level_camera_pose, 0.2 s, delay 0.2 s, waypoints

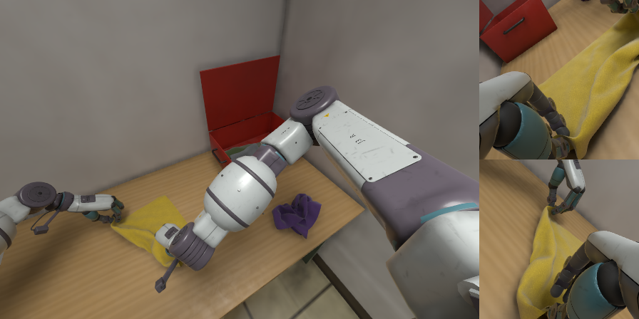R -220 670 230, -4 100 2, -75 -5 66, 10, tips 21 43 153, 30 73 155, 6 74 154. L -509 696 357, 1 100 1, -84 1 -55, 0, tips 23 -51 152, 31 -69 154, 6 -64 152. Base. Head -12 45. Camera 1546, 0 71 71, 100 0 0
R445667307496600502425495566010t500500500i500500500m500500500 L373674339501600501416501445000t500500500i500500500m500500500 B500500500 E500500

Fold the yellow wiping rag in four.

R445666307496600503425495566018t500496500i500503500m500503500 Lt501477490i498517493m500504498 B499500500
